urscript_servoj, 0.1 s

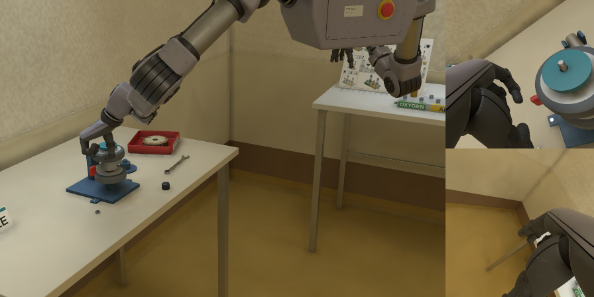R joints 15 17 115 15 -92 7, 522 -339 325, 0 0 -100, 100 0 0, 96, tips 15 -12 123, 26 105 124, 5 106 125, -16 106 122, -40 102 103. L joints -32 52 99 7 -56 85, 310 604 147, -4 1 -100, -55 -83 2, 16, tips 15 -24 108, 23 -67 110, 5 -44 74, -11 -40 66, -27 -37 60. Torso joints 653. Base. Camera -1126 723 737, 88 -31 -37, -33 -94 0
servoj([0.2603, 0.2897, 2.0065, 0.2685, -1.6050, 0.1203]) # right
rq_move(0) # right
set_thumb([0.015, -0.012, 0.123]) # right
set_index([0.026, 0.105, 0.124]) # right
set_middle([0.005, 0.106, 0.125]) # right
set_ring([-0.016, 0.106, 0.122]) # right
set_little([-0.040, 0.102, 0.103]) # right
servoj([-0.5580, 0.9130, 1.7331, 0.1284, -0.9836, 1.4801]) # left
rq_move(212) # left
set_thumb([0.015, -0.024, 0.108]) # left
set_index([0.023, -0.067, 0.110]) # left
set_middle([0.005, -0.044, 0.074]) # left
set_ring([-0.011, -0.040, 0.066]) # left
set_little([-0.027, -0.037, 0.060]) # left
set_torso([0.653])
set_base([0.000, 0.000, 0.0000])

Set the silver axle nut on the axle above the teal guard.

servoj([-0.5916, 0.8904, 1.6802, 0.0899, -0.9132, 1.5280]) # left
rq_move(215) # left
set_index([0.023, -0.065, 0.110]) # left
set_base([0.000, 0.000, -0.0003])
